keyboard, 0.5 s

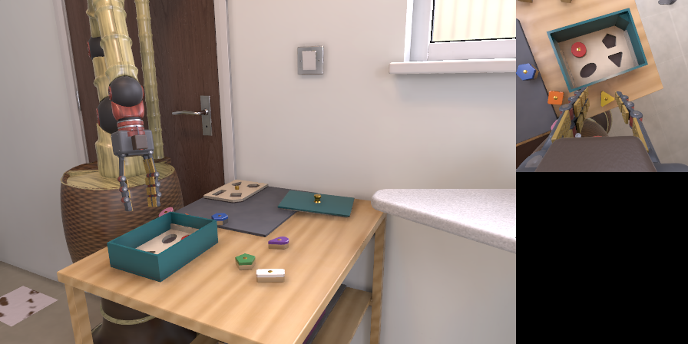R -309 331 959, 10 96 -26, -73 -11 -68, 56. Camera 436, -1 27 96, 100 3 0

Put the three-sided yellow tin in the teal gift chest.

> a26 f5 w13 k3 e3 l2
